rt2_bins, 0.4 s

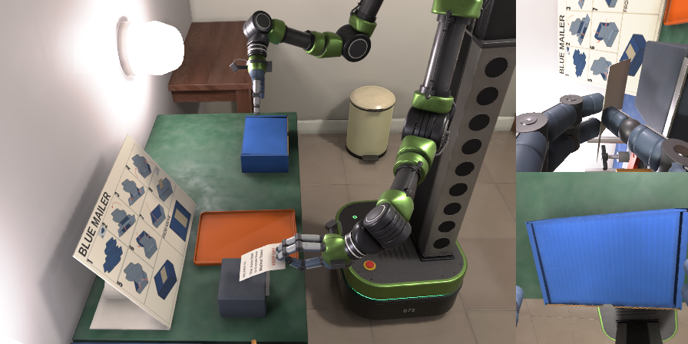R 554 -14 184, 4 17 -98, -9 -98 -17, 126, tips 0 -75 146, 12 74 147, -12 74 147. L 533 600 156, 99 -8 -9, -9 0 -100, 0, tips 0 8 145, 12 -6 146, -12 -6 146. Base. Camera 591 1269 953, -1 -77 -64, -100 6 -5

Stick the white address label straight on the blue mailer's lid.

0 128 128 128 128 128 128 0 128 128 128 128 128 128 128 128 128 128 128 128 128 128 128 255 128 128 128 128 128 129 128 128 128 128 128 128
